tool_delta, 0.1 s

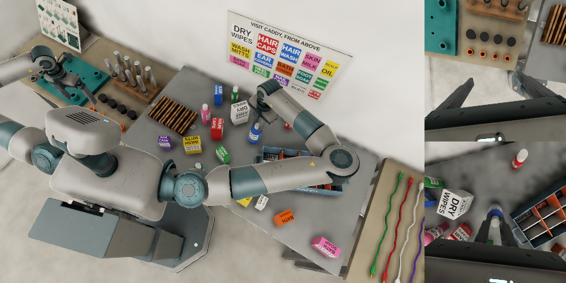R 183 939 526, -1 100 0, 60 0 -80, 25. L -655 886 657, 0 100 0, 97 0 -24, 128. Base. Camera 1890, -3 90 43, 100 3 0

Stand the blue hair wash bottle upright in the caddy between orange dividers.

R500500486500500500497 L500500500 B500500500
